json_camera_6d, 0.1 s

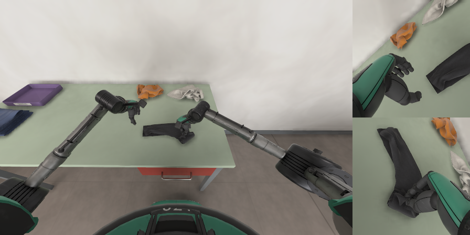R 45 83 648, 12 78 62, -59 -45 67, 0, tips 14 40 124, 22 51 126, 2 50 126, -13 47 122, -28 49 109. L -207 0 602, 0 67 74, 0 74 -67, 52, tips 15 -13 124, 21 -80 125, 4 -81 125, -13 -81 121, -28 -83 110. Base. Head 0 46. Camera 1389, 0 -66 -75
{"right": {"position": [0.045, 0.083, 0.648], "rotation": [-0.799, 0.444, -0.406, -0.591, -0.449, 0.671], "gripper": 0.000, "thumb": [0.014, 0.040, 0.124], "index": [0.022, 0.051, 0.126], "middle": [0.002, 0.050, 0.126], "ring": [-0.013, 0.047, 0.122], "little": [-0.028, 0.049, 0.109]}, "left": {"position": [-0.207, 0.000, 0.602], "rotation": [1.000, 0.001, 0.003, 0.001, 0.741, -0.671], "gripper": 0.052, "thumb": [0.015, -0.013, 0.124], "index": [0.021, -0.080, 0.125], "middle": [0.004, -0.081, 0.125], "ring": [-0.013, -0.081, 0.121], "little": [-0.028, -0.083, 0.110]}, "base": [0.000, 0.000, 0.000], "head": [-0.001, 0.799]}

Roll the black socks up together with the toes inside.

{"right": {"position": [0.044, 0.086, 0.654], "rotation": [-0.799, 0.444, -0.406, -0.590, -0.448, 0.672], "gripper": 0.000, "thumb": [0.022, 0.083, 0.098], "index": [0.018, 0.025, 0.112], "middle": [0.005, 0.035, 0.118], "ring": [-0.013, 0.048, 0.122], "little": [-0.028, 0.049, 0.109]}, "left": {"position": [-0.206, 0.000, 0.602], "rotation": [1.000, 0.001, 0.003, 0.001, 0.741, -0.671], "gripper": 0.052, "thumb": [0.015, -0.012, 0.124], "index": [0.021, -0.080, 0.125], "middle": [0.004, -0.081, 0.125], "ring": [-0.013, -0.081, 0.122], "little": [-0.028, -0.083, 0.110]}, "base": [0.000, 0.000, 0.000], "head": [0.000, 0.799]}
